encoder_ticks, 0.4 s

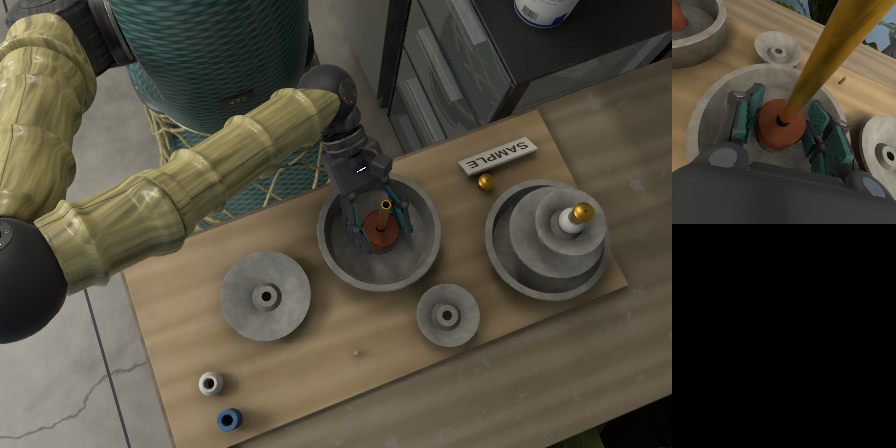R joints 123 8 75 138 61 87 126, 502 149 876, 77 12 -62, 15 -99 0, 58. Torso joints 427. Camera 707 4 1800, -25 8 -97, 33 94 0
3444,2139,2903,3616,2737,3039,3483,58,427

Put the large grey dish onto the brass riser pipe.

3444,2139,2903,3616,2737,3039,3483,78,427
